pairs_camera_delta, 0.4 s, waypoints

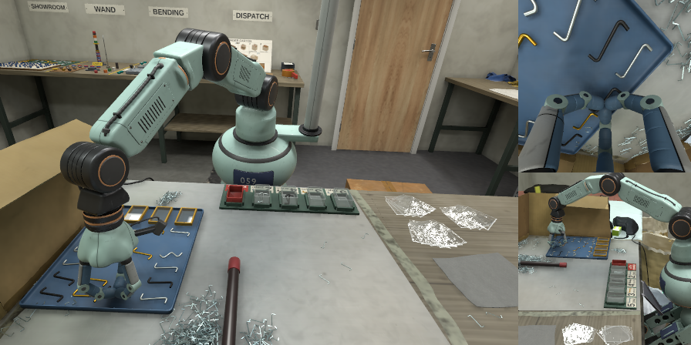R -265 226 574, -3 94 35, 6 35 -93, 1, tips 0 -9 133, 7 5 133, -6 5 133. Base. Camera 488, 4 -89 -45

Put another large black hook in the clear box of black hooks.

position x=+10 y=-22 z=+2 rotation rx=+0.2 ry=-2.9 rz=-1.2 grip=-1 thumb thumb_x=+0 thumb_y=+6 thumb_z=-3 index index_x=-7 index_y=-5 index_z=-6 middle middle_x=+7 middle_y=-6 middle_z=-6
